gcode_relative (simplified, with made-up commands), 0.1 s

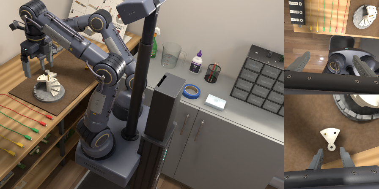R 565 -129 916, 0 1 -100, 28 96 0, 42. L 302 218 1246, 0 0 -100, 0 -100 0, 110. Base. Camera -359 936 1983, 24 -71 -66, -89 -43 14

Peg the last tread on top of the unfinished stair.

T1 G91 G1 X-0.5 Y0.0 Z-7.9
